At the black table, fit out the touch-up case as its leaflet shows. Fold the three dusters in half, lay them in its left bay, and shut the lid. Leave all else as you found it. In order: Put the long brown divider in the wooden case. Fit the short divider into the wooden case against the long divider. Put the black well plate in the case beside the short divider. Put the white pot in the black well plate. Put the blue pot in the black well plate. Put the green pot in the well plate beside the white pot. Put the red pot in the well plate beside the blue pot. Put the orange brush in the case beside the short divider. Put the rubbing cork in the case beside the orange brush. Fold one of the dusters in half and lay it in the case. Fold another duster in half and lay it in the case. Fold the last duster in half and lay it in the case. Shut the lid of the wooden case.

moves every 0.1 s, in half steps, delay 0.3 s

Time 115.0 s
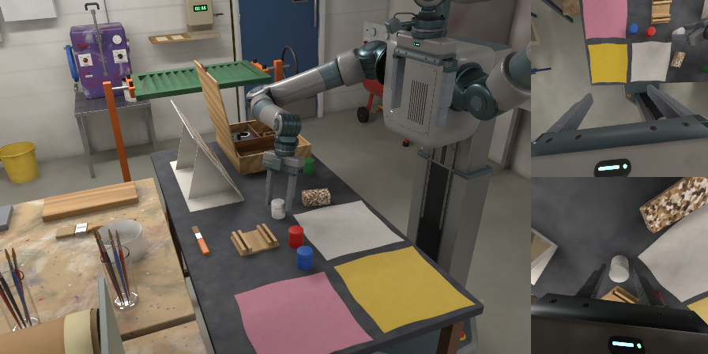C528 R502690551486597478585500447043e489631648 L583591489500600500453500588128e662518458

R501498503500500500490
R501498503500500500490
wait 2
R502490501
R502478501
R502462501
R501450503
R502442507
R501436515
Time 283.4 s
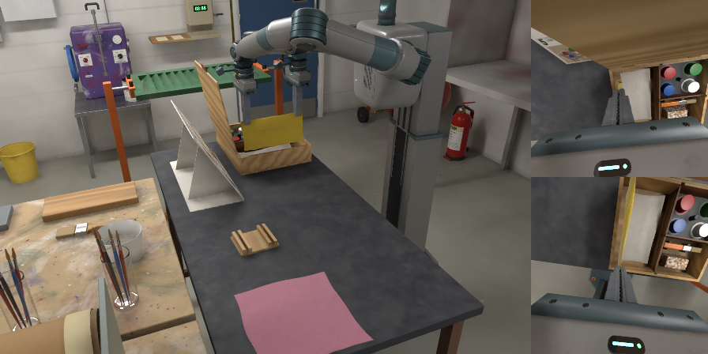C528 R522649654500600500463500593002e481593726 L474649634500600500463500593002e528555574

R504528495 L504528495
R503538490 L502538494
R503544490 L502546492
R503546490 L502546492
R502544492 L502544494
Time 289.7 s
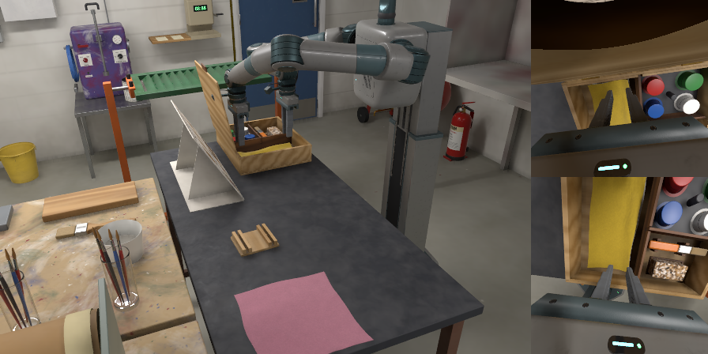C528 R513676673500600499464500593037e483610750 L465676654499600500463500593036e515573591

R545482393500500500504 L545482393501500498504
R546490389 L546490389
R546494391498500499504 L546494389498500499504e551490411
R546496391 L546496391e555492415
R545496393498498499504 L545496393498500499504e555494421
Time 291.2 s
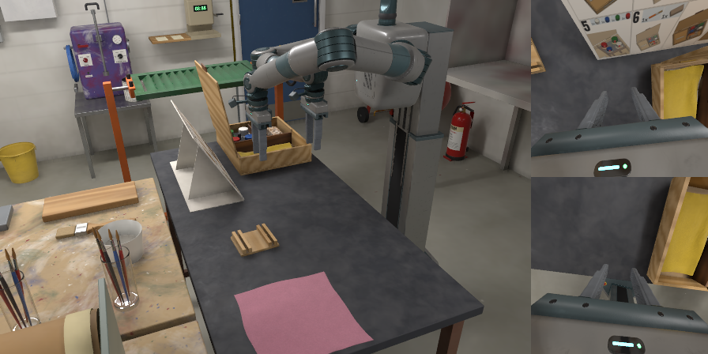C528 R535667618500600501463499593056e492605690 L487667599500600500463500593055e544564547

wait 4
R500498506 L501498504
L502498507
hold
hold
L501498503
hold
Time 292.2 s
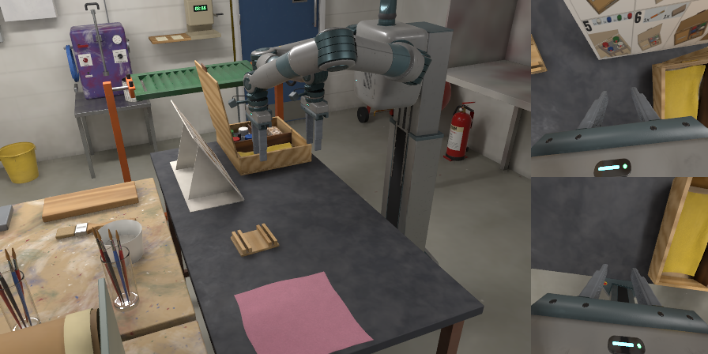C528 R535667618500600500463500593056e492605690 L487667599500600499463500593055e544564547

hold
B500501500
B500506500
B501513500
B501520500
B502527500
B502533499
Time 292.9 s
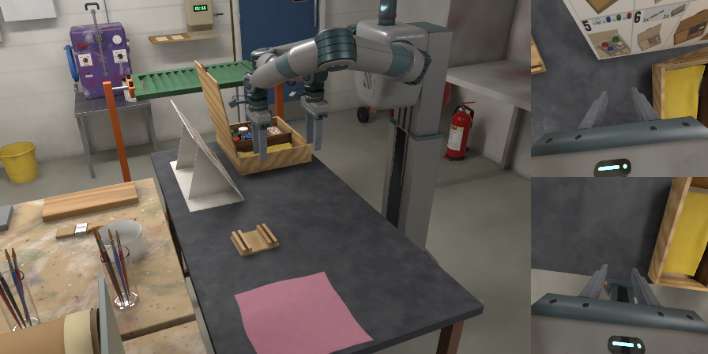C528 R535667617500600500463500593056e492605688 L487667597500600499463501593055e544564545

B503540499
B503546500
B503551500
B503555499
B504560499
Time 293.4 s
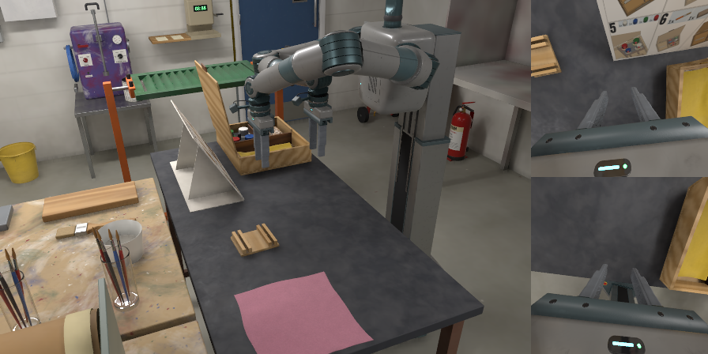C528 R538667601500600500464500593056e495605670 L489667582500600499463501593055e547564527

B504564499
B504566500
B504568500
B505570499
B505571499
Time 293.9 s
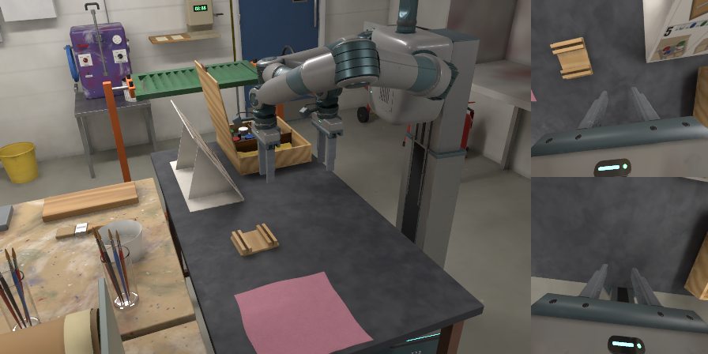C528 R543667570500600500464500593056e501605639 L495667551500600499463500593055e552564496

B505571499
B504570499
B504568499
B504566500
L503496505500500500500 B504563500
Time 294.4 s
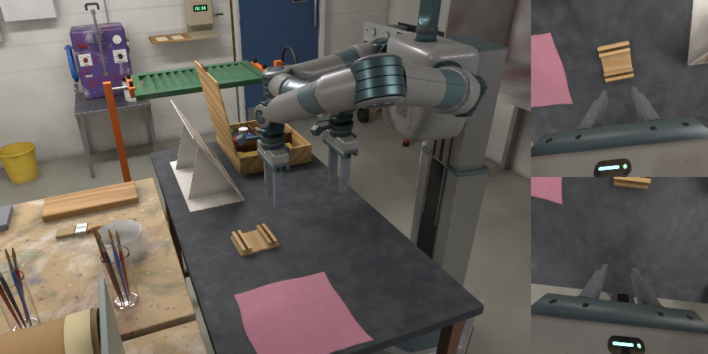C528 R549667534500600501464500593056e507605603 L500667515500600500464500593055e558564459

L501498503 B504560499
B504555499
B503550500
B503545500
B503539499
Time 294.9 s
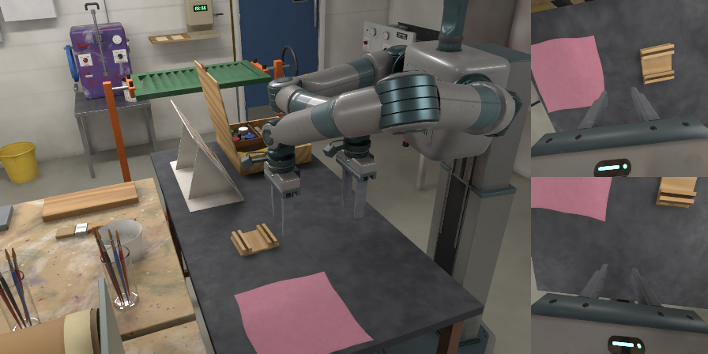C528 R555667498500600501464499593056e512605571 L506667480500600500464500593055e563564427

B502533499
B501526500
B501519500
B501512500
hold
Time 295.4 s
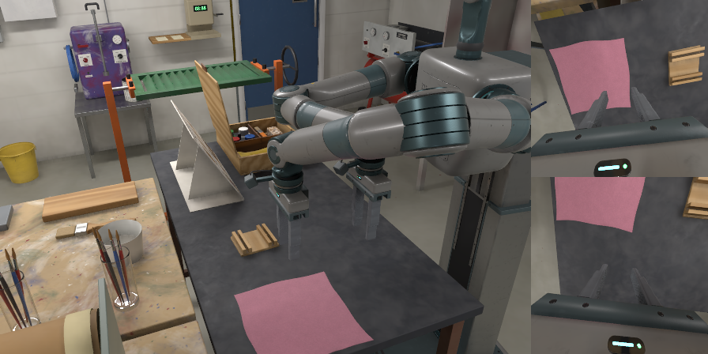C528 R558667481500600501464499593056e515605552 L509667462500600500464500593055e566564408

hold
hold
hold
hold
hold
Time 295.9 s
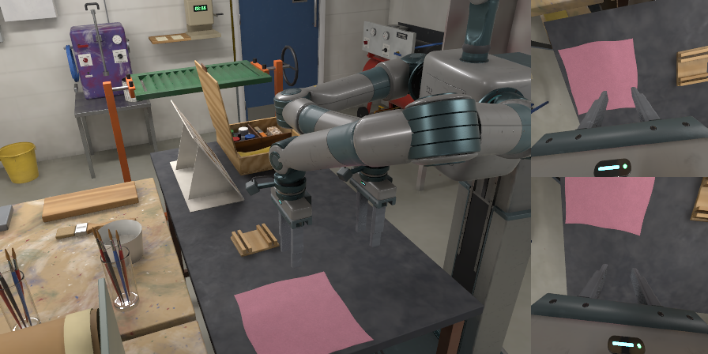C528 R558667477500600500464500593056e516605549 L510667458500600500464500593055e567564405

hold
hold
hold
R497502497 L497500497
R489506488 L489506488
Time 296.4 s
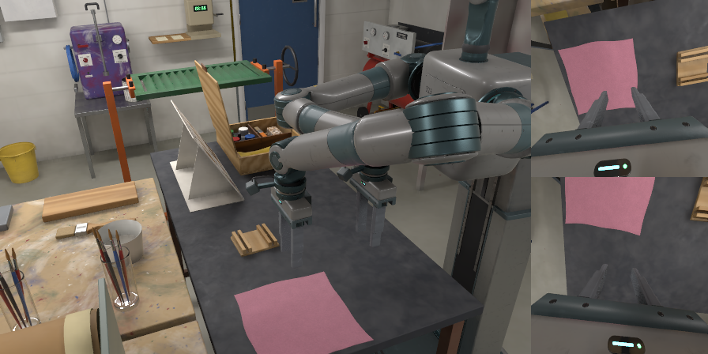C528 R558667476500600501464500593056e516605549 L510667458500600500464500593055e567564405

R478514472 L478514472
R465520457 L465520459
R453528445 L453528445
R445532436 L444532438500502500500
R440534431 L440534432
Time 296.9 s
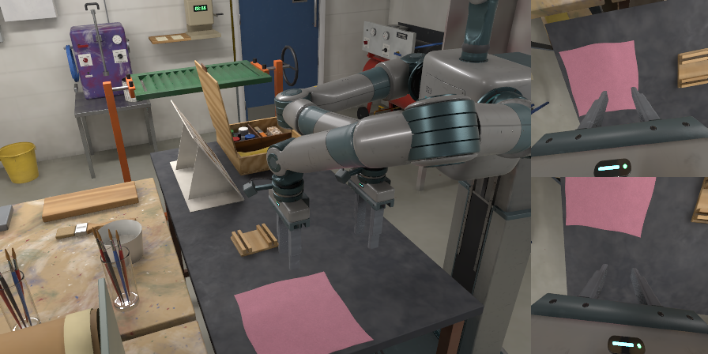C528 R555669472500600501464499593056e517606547 L507669454500600500464500593055e566567404

R440534431497502501500 L440534432e481542507
R445532434 L445532436e480536510
R451528444 L451528444e482534511
R463520459 L462518461
R476512471 L477512474499502502500
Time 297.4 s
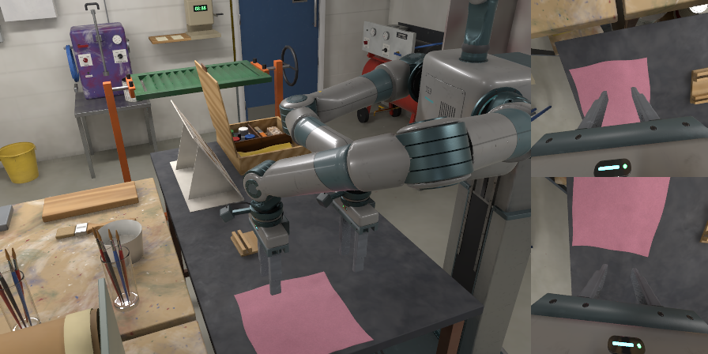C528 R544676459501600501465499594056e521609539 L495676441501600501465500594055e564575404

R488506486 L489504488
hold
L500498500
hold
hold
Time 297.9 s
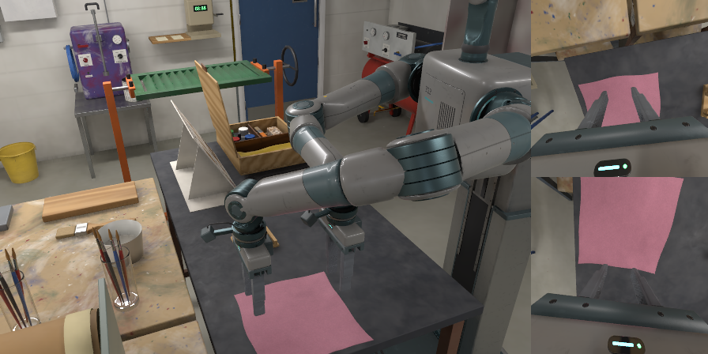C528 R537680451500600500465500594056e524610535 L488680433500600500466500594055e562579405

R501504503 L501504503
R502512501 L501514503
R502528501 L502530501
R501544498 L501544498
R501556498 L501556498
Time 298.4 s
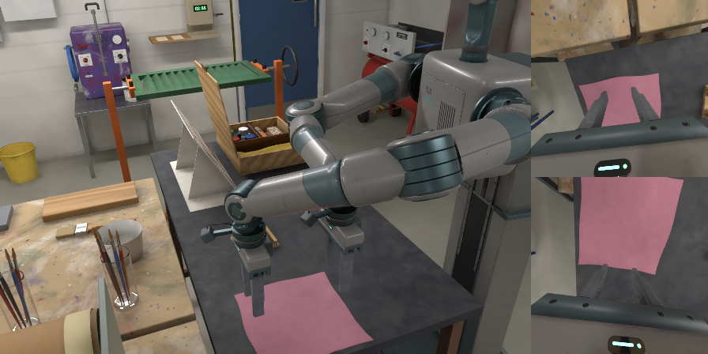C528 R537680451500600500465500594056e524610535 L488680433500600500466500594055e562579405

R501562498 L501560498
R501554498 L500554500
R502544501 L500542500
R501528503 L501528503
R501518503 L501518503
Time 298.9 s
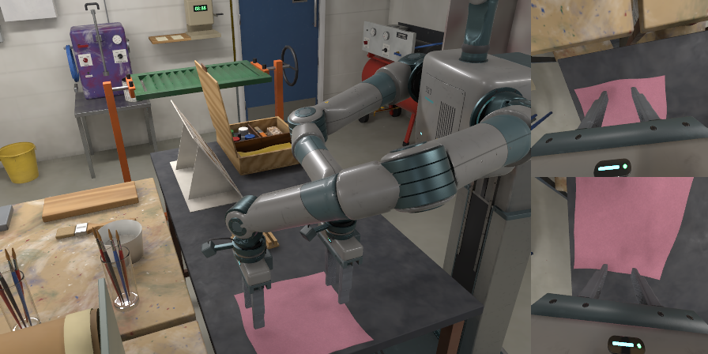C528 R537692450500600500465500594056e526617534 L488692432500600500466500594055e560587406

R501512503 L501512503
R502510501 L502510501
R501510503 L502508501
R501508503 L502508501
R501506503
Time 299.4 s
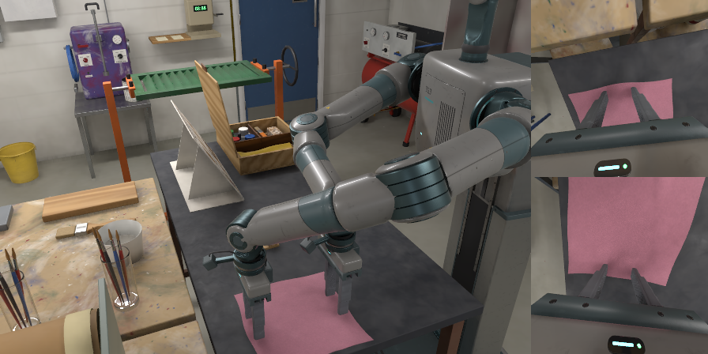C528 R537697450500600500465500594056e527619534 L488697432500600500466500594055e559590406

hold
hold
R499502502500500500492 L503502503500500500492
hold
hold
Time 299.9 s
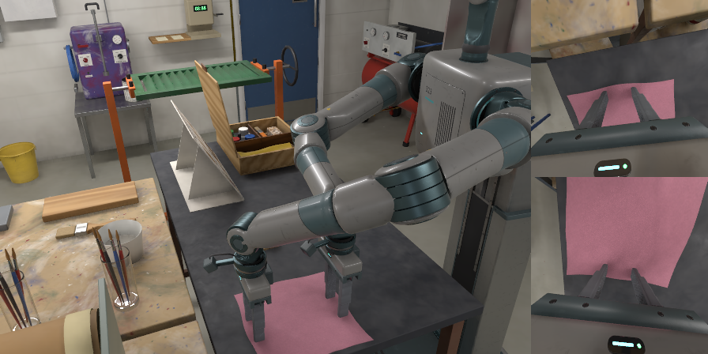C528 R537698450500600500465500594056e527620534 L488698432500600500466500594055e559591407

hold
R501500503500502500493 L503502503500500500493
hold
R501500503499500502493 L501502503500500500493
hold
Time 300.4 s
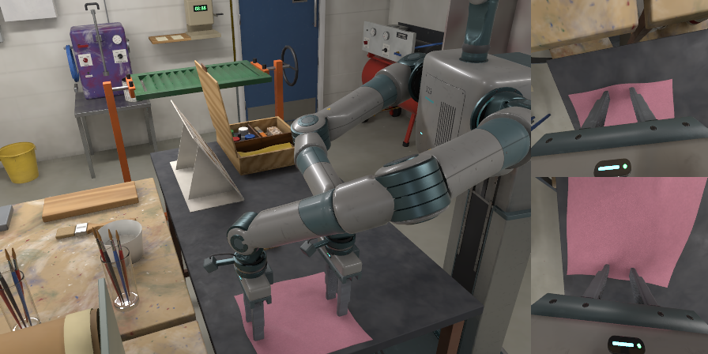C528 R537698450500600500465500594041e527620534 L488698432500600500466500594041e559591407

hold
R501502503500500500500
R501502503500500500492 L504502501500500500492
hold
hold
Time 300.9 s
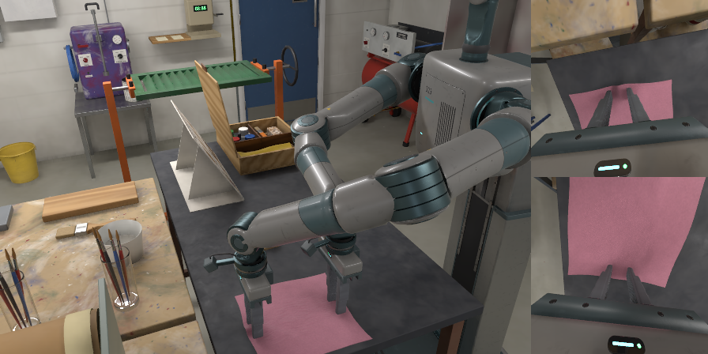C528 R537698450500600500465500594034e527620534 L488698432500600500466500594034e559591407

hold
R501500504500500500493 L503502503501500498493
hold
hold
hold
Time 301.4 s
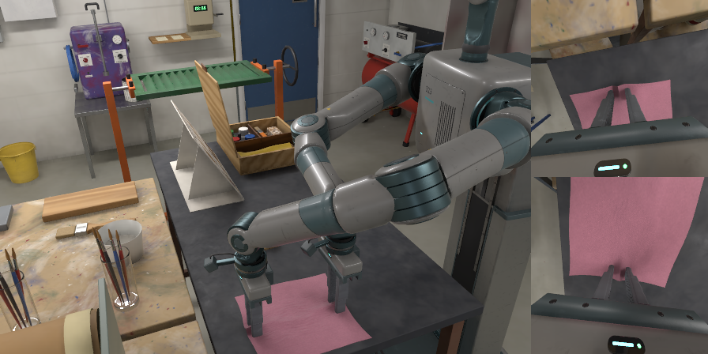C528 R537698450500600500465500594020e527620534 L488698432500600500466500594020e559591406

R501502503
R501502503500500500493 L504502501500500500493
hold
hold
hold
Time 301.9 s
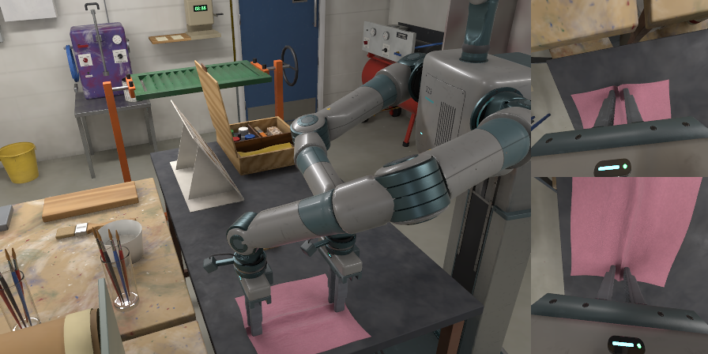C528 R537698450500600500465500594013e527620534 L488698432500600500466500594013e559591407

R501502503500500500493 L501502503500500500493
R501502503500500500493 L501502503500500500493
R501500503500500500495
hold
hold
hold
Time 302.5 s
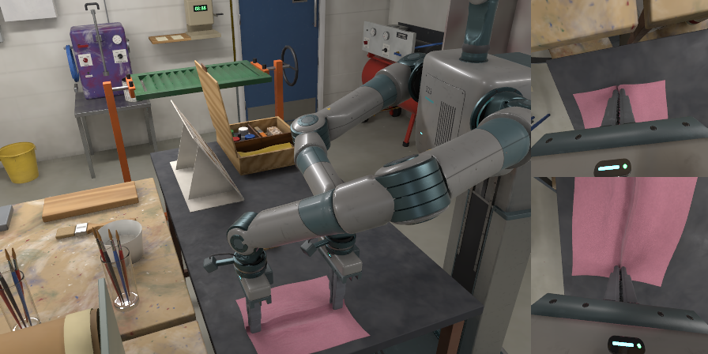C528 R537698450500600500465500594002e527620534 L488698432500600500466500594003e559591407

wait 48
R501494503 L502494501
R501484503 L502484501
R501468503 L502468501500500500495e502480501
R503454503 L503454503
R503448503 L503446503
R503446503 L503446505
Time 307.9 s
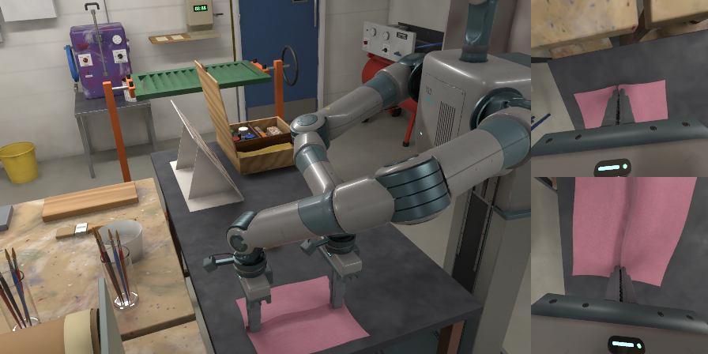C528 R537696450500600500465500594002e527619534 L488697432500600500466500594002e560589406

R501446503 L501446503
R501448503 L501446503
R501448503 L502446501
R504446501 L501446503
R503446503e499480497 L503448503498500499500
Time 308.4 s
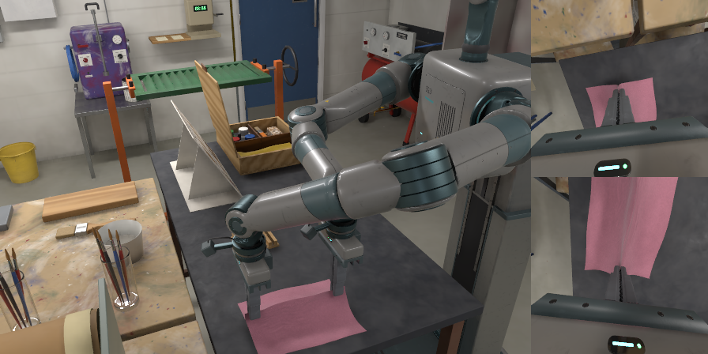C528 R537684450500600500465500594002e525612534 L488684432500600501466499594002e561583405

R503448505 L503446505
R505450512 L505448512
R505452523 L505450523
R508456540 L508456540e493474515
R511462558 L513462557e489472520
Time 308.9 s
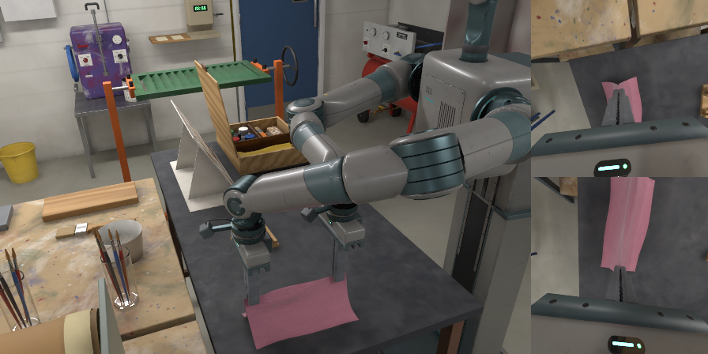C528 R537675451500600500465500594002e524607535 L488675433500600500466500594002e563577404

R513468571501500498500 L514466568500498500500e486474523
R515470576 L516470574e486476525
R515470576 L516470574
R515472576503498499500 L517472573
R515472576 L517470573
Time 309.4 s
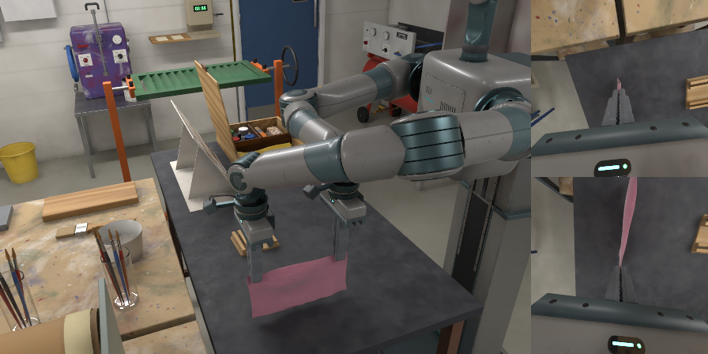C528 R539667462500600499465501594002e518603544 L490667444500600500465500594002e562570408

R516472574 L516470574
R515470576 L516470574
R515470576 L515472576
R515472576 L516470574500498500500
R515472576 L516470574e481476538
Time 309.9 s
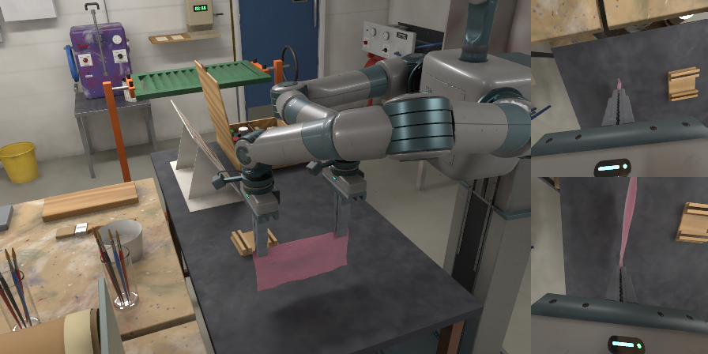C528 R542660479500600500464500593002e512600557 L494660461500600500465500594002e559565413

R515472576 L516470574e481476540
R515470576500498500500 L516472574e480478542
R515472576 L516472574e480482542
R514472576 L517470573e482482543
R515472572 L515472570e482484543
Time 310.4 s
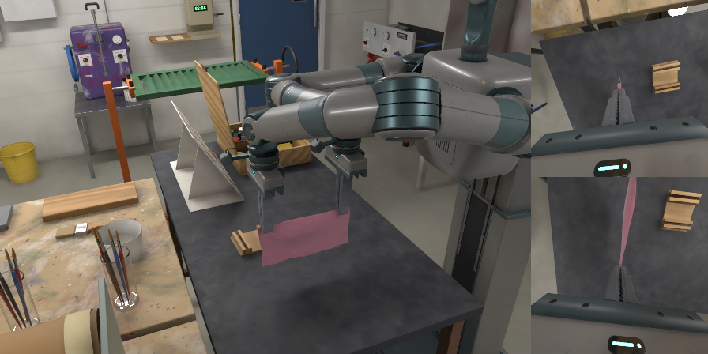C528 R545654495500600499464501593002e508597569 L496655476500600500464500593002e556559421

R514474568503498499500 L514474568
R513480552 L513478552500498500500
R509486538 L509484537
R506492521 L507492519
L503496509
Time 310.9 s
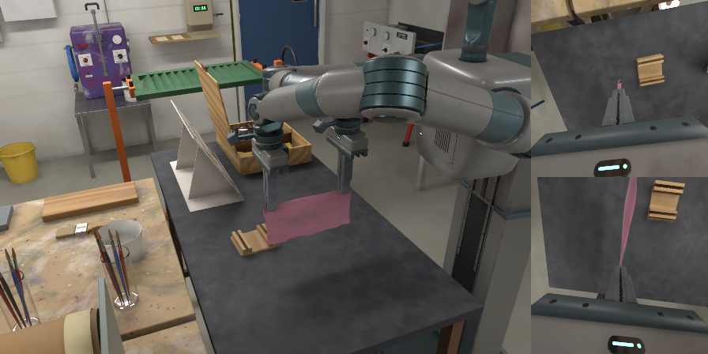C528 R547650508500600499463500593002e506594581 L499650489500600500464500593002e553555429

hold
L502498501
R502498501
hold
hold
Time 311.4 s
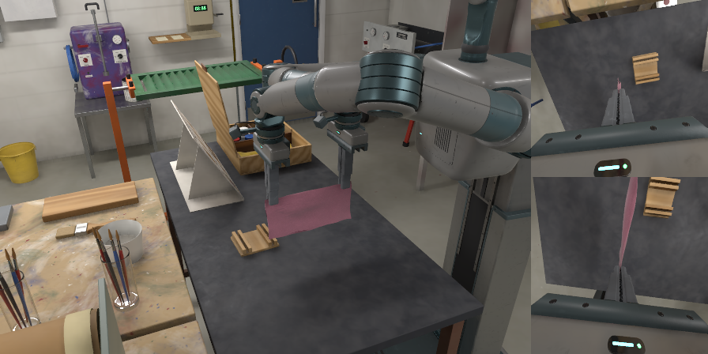C528 R548649510500600500463500593002e506594582 L499649491500600500463500593002e552554431

hold
R503498499
L503498499
hold
hold
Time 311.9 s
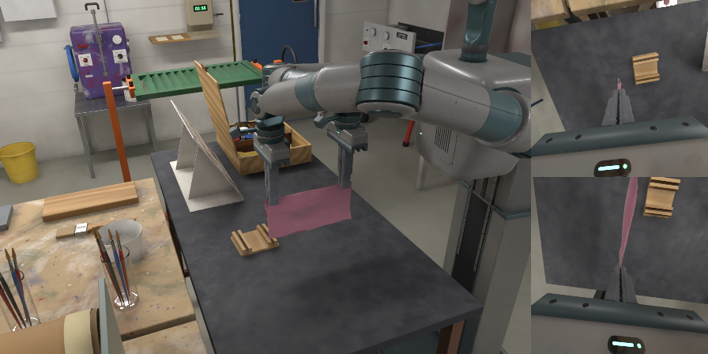C528 R547649510500600500463500593002e506594582 L499649491500600500463500593002e552554430

hold
hold
hold
hold
hold
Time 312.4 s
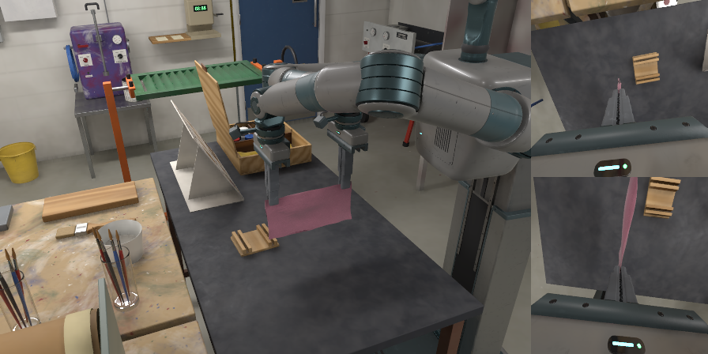C528 R548649510500600500463500593002e506594582 L499649491500600500463500593002e553554430

hold
hold
hold
hold
B500497500
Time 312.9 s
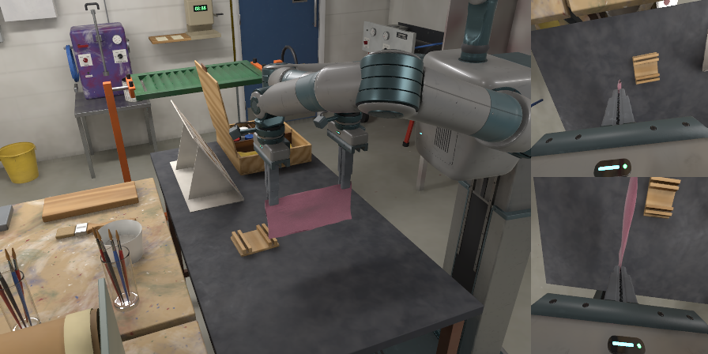C528 R548649510500600500463500593002e506594582 L499649491500600500463500593002e553554430

B499490500
B497480500
B495470500
B494460500
B494452500
B493446500
B492440499
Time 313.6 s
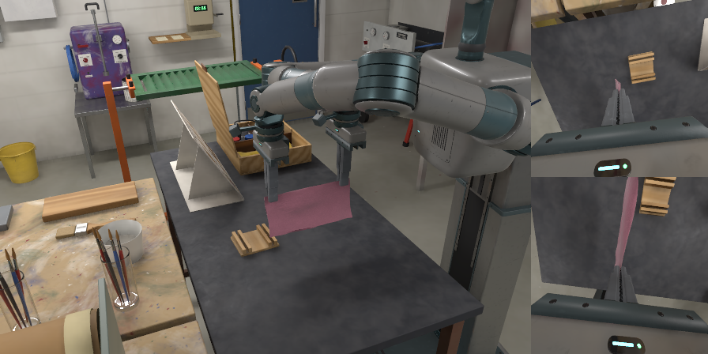C528 R547649519500600501463500593002e505594594 L499649500500600500463500593002e551554443

B491435499
L503498503 B491432500
B490430500
B490429499
B490429499
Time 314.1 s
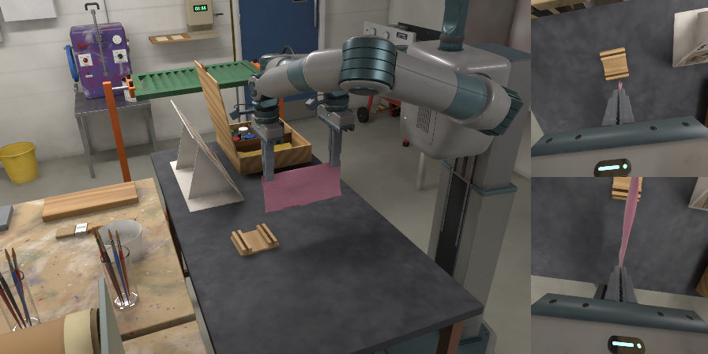C528 R544649550500600500463500593002e502594626 L496649531500600500463500593002e548554474

B491432500
B491436500
B492441499
B493446499
B494453500
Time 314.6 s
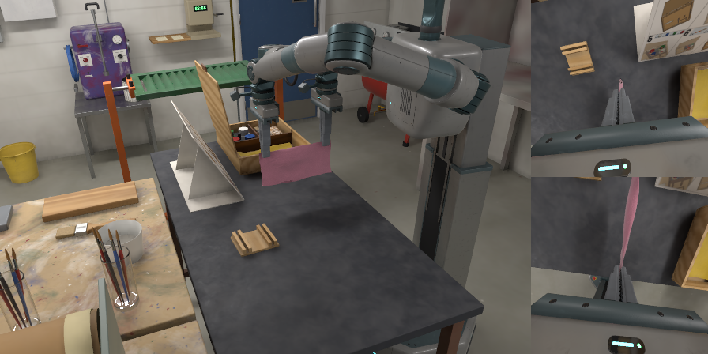C528 R541649588500600500463500593002e499594663 L492649569500600499463501593002e545554511

B495462500
B496471500
B497481500
B498490500
B501492500
